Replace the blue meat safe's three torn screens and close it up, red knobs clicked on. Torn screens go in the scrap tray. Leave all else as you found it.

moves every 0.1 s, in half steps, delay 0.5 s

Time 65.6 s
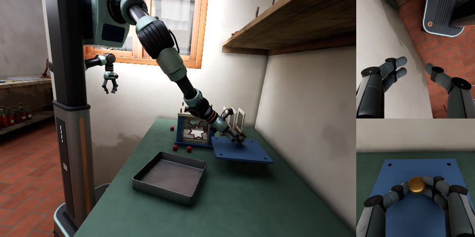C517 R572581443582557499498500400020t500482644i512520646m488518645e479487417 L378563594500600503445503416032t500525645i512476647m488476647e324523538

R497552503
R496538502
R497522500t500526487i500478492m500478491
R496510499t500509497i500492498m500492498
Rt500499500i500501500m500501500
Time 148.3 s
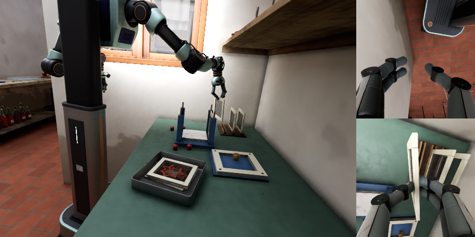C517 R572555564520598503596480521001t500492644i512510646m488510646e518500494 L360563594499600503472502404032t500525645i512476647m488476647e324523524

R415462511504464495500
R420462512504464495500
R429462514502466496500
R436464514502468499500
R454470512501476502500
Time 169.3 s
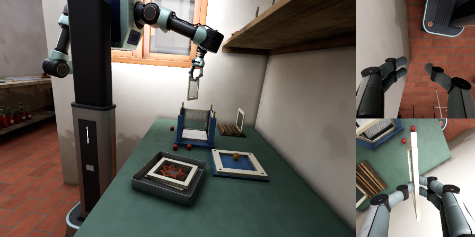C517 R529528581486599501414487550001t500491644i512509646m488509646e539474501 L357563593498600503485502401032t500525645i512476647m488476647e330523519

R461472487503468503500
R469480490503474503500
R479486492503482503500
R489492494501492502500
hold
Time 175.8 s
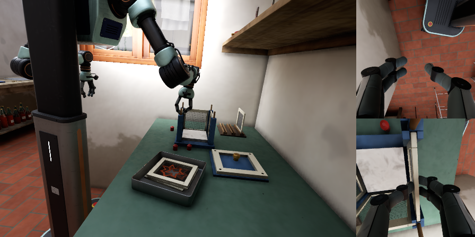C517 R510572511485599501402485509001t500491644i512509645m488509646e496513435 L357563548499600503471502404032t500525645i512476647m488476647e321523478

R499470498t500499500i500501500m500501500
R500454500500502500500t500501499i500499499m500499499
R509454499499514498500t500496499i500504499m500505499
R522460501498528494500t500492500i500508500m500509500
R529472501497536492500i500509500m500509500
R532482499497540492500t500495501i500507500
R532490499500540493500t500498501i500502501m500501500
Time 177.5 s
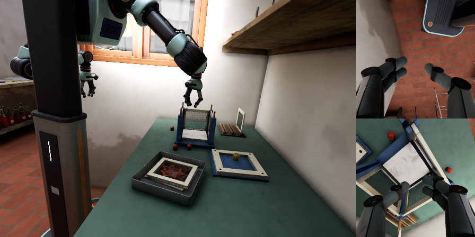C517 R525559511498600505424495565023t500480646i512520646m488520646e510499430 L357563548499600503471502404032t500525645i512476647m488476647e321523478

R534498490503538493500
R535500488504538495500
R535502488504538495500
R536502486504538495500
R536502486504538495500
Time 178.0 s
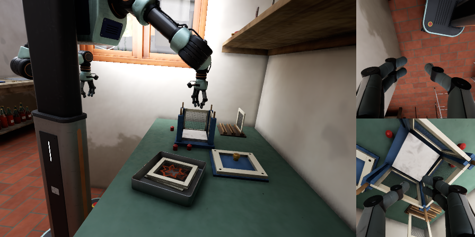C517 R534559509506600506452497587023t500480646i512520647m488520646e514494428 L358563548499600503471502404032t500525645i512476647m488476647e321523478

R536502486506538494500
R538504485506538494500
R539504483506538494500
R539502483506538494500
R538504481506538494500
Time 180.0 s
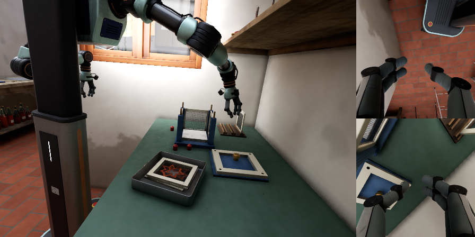C517 R580564491530595500578475557023t500480646i512520647m488520646e520484427 L358563548499600503471502404032t500525645i512476647m488476647e321523478

R536492470508538495500
R534490471507538496500
R533490470507538496500
R533490470507538496500
R529490470507536496500
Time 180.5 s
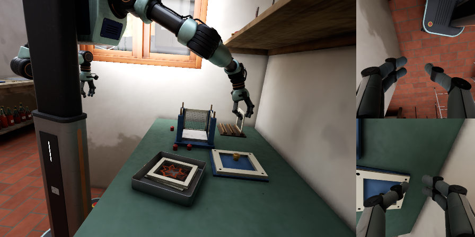C517 R591564483533594496592469524023t500480646i512520647m488520646e520485430 L358563548499600503471502404032t500525645i512476647m488476647e321523478

R522492472507534496500
R517494478505526497500
R511494484503518498500
R502496492501508497500
hold
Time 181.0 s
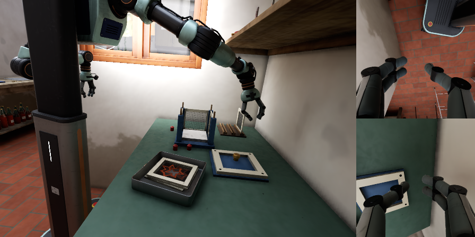C517 R601562475534593490593465488023t500480646i512520647m488520646e521485433 L358563548499600503471502404032t500525645i512476647m488476647e321523479

R497496499
hold
B501500501
B510499510
B524497526
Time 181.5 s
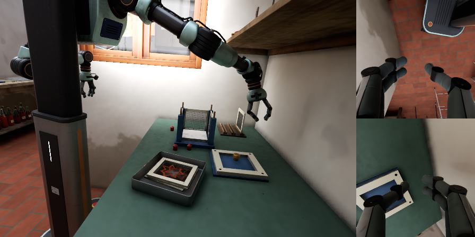C517 R606561470534593487587464467023t500480646i512520647m488520646e522485436 L358563548499600503471502404032t500525645i512476647m488476647e321523479

R501498506500500500500 B537496539
R505504516 B540496542
B535497536
B520498521
B511498513
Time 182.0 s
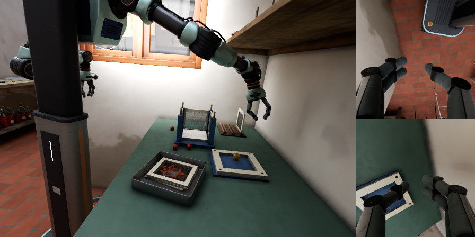C517 R606561476535593488588463469023t500480646i512520647m488520646e523485438 L356563549499600504473503404032t500525645i512476647m488476647e322523479

B516496521
B530493536
B539491543
B537491540
B525493527
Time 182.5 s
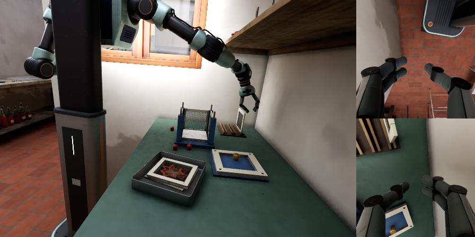C517 R612563520535593491591463480023t500480646i512520647m488520646e533485471 L355564563498600502485501401032t500525645i512476647m488476647e328523486

hold
hold
hold
hold
hold
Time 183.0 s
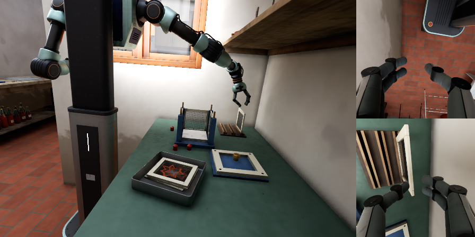C517 R613563561536593496593464492023t500480646i512520647m488520646e539486501 L353564570498600502498502400032t500525645i512476647m488476647e335523491

hold
hold
hold
hold
hold
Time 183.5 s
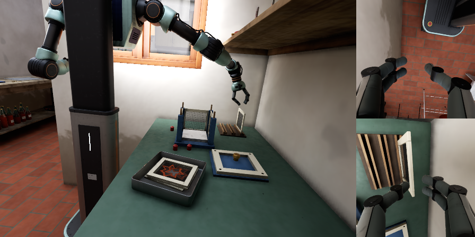C517 R611560558537593498593463492023t500480646i512520647m488520646e541485504 L351563566498600503498503400032t500525645i512476647m488476647e335522490

R497508497 L498500499
R500524500
R501526502499502498500
R500518500501502498500
R497508497
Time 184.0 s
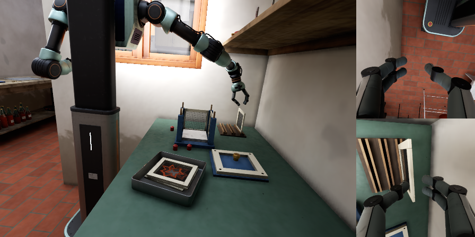C517 R612561561537593497593463493023t500480646i512520647m488520646e541485505 L352563568498600503499503400032t500525645i512476647m488476647e336523491

hold
L497498497
hold
R500500500
R503516503
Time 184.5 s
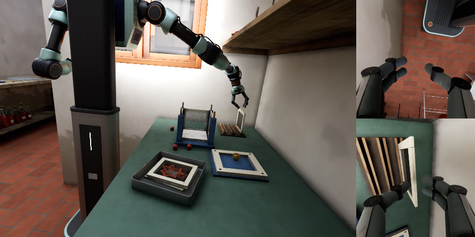C517 R612567561537593497592463492023t500480646i512520647m488520646e539489507 L352563569498600502499502400032t500525645i512476647m488476647e336523492

R508532506498500501500t500504500i500496500m500496500
R507538504t500505500i500495500m500495500
R504534501t500505500i500495500m500495500
R501520498t500505500i500495500m500495500
Rt500505500i500495500m500495500
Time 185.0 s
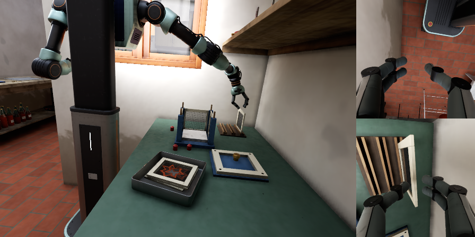C517 R613567561537593497592462492023t500480646i512520647m488520646e538489507 L352563569498600503499502400032t500525645i512476647m488476647e336523492

Rt500505500i500495500m500495500
Rt500505500i500495500m500495500
Rt500502499i500499499m500499499
Rt500505497i500496498m500496498
R498496499t500509496i500493497m500493497
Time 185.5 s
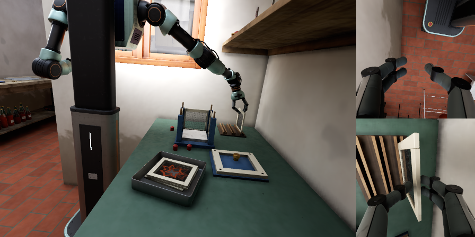C517 R614576562537593496593463492011t500486646i512514647m488514647e534494517 L352563569498600502499502400032t500525645i512476647m488476647e336523492

R487494500t500511495i500491497m500492497
R479492500
R473492500i500492497m500492497
R473492500t500511495
R475490499
R479484500
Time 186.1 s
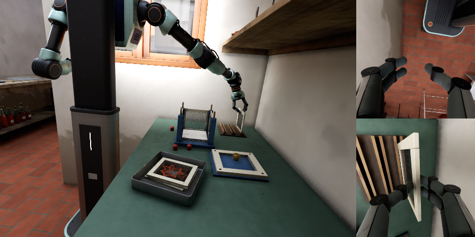C517 R614576562537593496592463492005t500489645i512511647m488511646e534494517 L352563569498600502499502400032t500525645i512476647m488476647e336523492

R487478500
R494474500
R493474498501500504500
R493474498502500506500
R493470498500500506500
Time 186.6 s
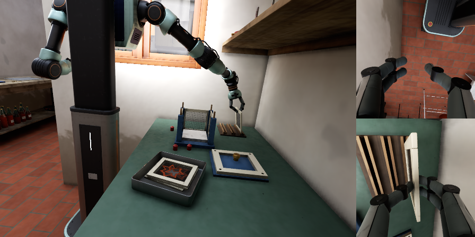C517 R608574562537593496592463492004t500489645i512510646m488510646e535494509 L352563569498600502499502400032t500525645i512476647m488476647e336523492

R495464497499500504500
R499470498499500498500
R504482499500500492500
hold
hold
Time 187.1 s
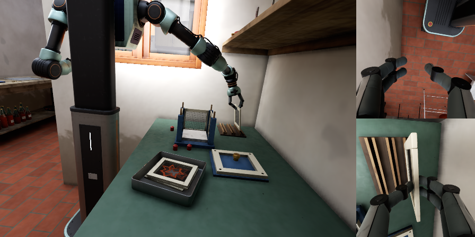C517 R606569562535594497593465492004t500489645i512510646m488510646e538490505 L352563569498600502499502400032t500525645i512476647m488476647e336523492

R499496498
hold
hold
B493500499
B479500496
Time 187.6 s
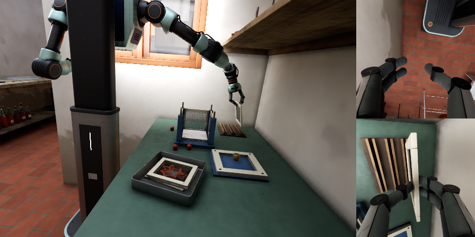C517 R607563562537593496593463492004t500489645i512510646m488510646e540486503 L352563569498600502499502400032t500525645i512476647m488476647e336523492

R496494495501500498500 B464500493
B452501490
B445501489
B440501488
B442501488
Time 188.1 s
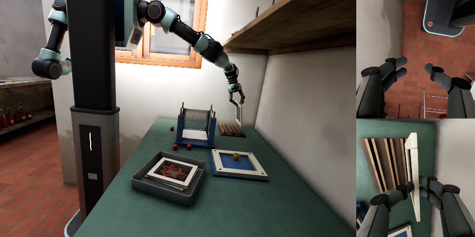C517 R607564562537593496593463492004t500489645i512510646m488510646e540486502 L352563568498600502498502400032t500525645i512476647m488476647e336523491

B446501489
B456501491
B467501494
B482500496
B492500498
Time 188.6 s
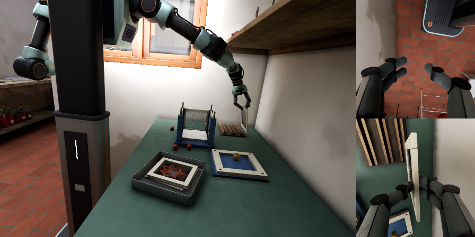C517 R606563528538593495592462488004t500489645i512510646m488510646e537486471 L351563543498600503495503400032t500525645i512476647m488476647e332522467

R501502508498500501500 B489499497
B475499494
B460498491
B448497489
B440496487
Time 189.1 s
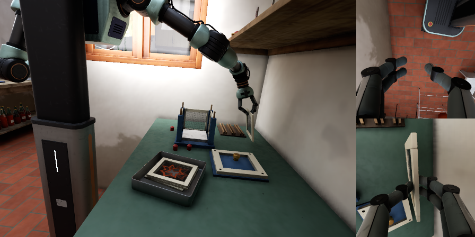C517 R603563500537593495591462485004t500489645i512510646m488510646e532486446 L349563523498600503492503400032t500525645i512476647m488476647e328523449

B440497487
B441497487
B450498489
B459498490
B473499493
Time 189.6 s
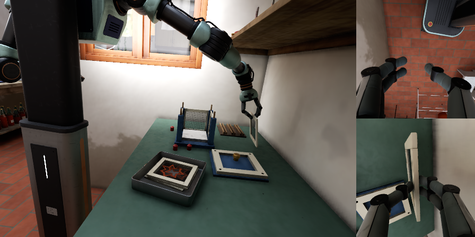C517 R603564482537593492591462484004t500489645i512510646m488510646e531485427 L349564512498600502489502401032t500525645i512476647m488476647e326522434

B487499497
hold
hold
hold
hold
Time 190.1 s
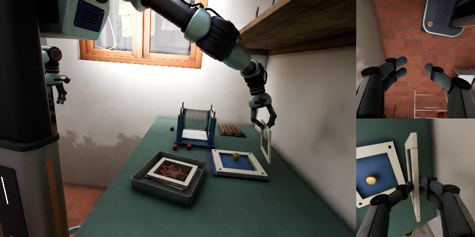C517 R599563442537593492590463479004t500489645i512510646m488510646e525486393 L347563483499600503485503401032t500525645i512476647m488476647e321523410

hold
R483490501499492503500 B500500500
R468484517498484505500
R452480529494476507500
R440476536493468510500
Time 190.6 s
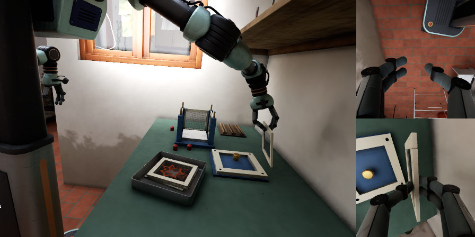C517 R599564439536593491590462479004t500489645i512510646m488510646e524486389 L348563482498600503484502401032t500525645i512476647m488476647e321523407

R434474534493464510500
R433472531493464510500
R432470529493462510500
R432470529493462510500
R435470530493462508500
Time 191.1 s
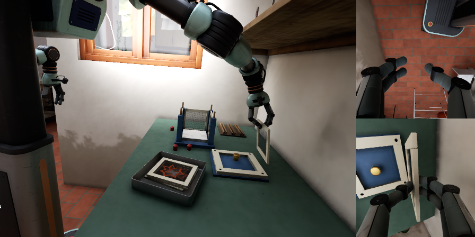C517 R593561442534594493593465490004t500489645i512510646m488510646e525484387 L347563481498600503484503401032t500525645i512476647m488476647e321523407

R434466533494462507500
R433464535497462508500
R431460536497462508500
R431458536497462508500
R435454536498462505500
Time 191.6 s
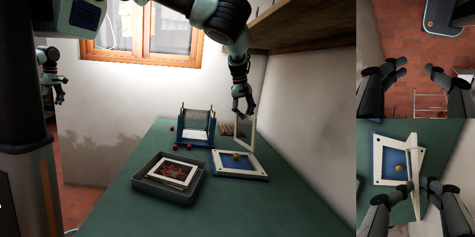C517 R575554451528596498593473525004t500489645i512510646m488510646e528475383 L347563481498600503484503401032t500525645i512476647m488476647e321523407

R437450540498462505500
R440446543500462504500
R446448540501462506500
R452448540502462505500
R454450539502460505500
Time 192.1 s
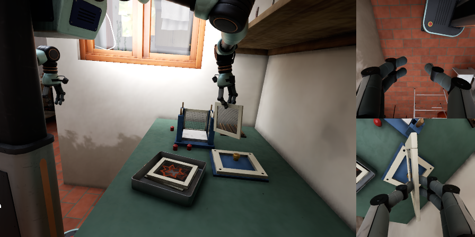C517 R558545461522598503580481557004t500489645i512510646m488510646e530468384 L347563481498600503484502401032t500525645i512476647m488476647e321523407

R458454539502460504500
R462462537502462504500
R463468535504464505500
R466476531504464505500
R469482529504466505500
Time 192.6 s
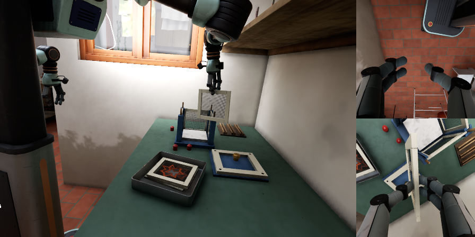C517 R543532473515598509555484582004t500489645i512510646m488510646e529474388 L347563481499600503484502401032t500525645i512476647m488476647e321523407

R477492522504474505500
R484500514502482504500
R492502506501490502500
hold
hold
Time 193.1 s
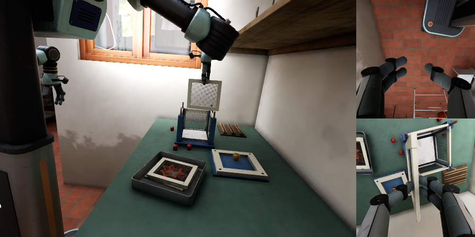C517 R532522483506599516522483596004t500489645i512510646m488510646e525487397 L347563481499600503484502401032t500525645i512476647m488476647e321523407

hold
hold
hold
R497498497
R498498495
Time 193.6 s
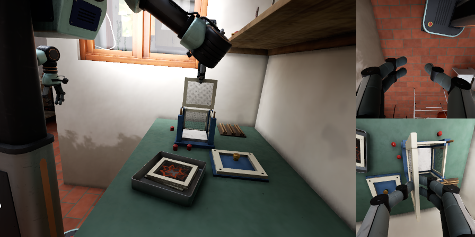C517 R529522487501598518508482598004t500489645i512510646m488510646e523491402 L347563481499600503484502401032t500525645i512476647m488476647e321523407

hold
hold
hold
R497512503
R499528507502500499500
R498540505
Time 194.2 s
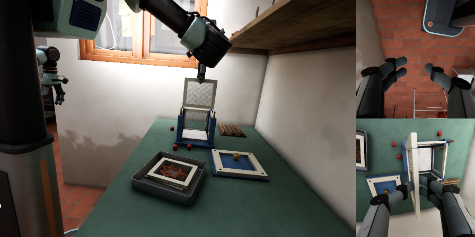C517 R529522487501598518509482598004t500489645i512510646m488510646e523491401 L347563481499600503484502401032t500525645i512476647m488476647e321523407

R498542501
R497538497
R498532496
R499524498
R497520499
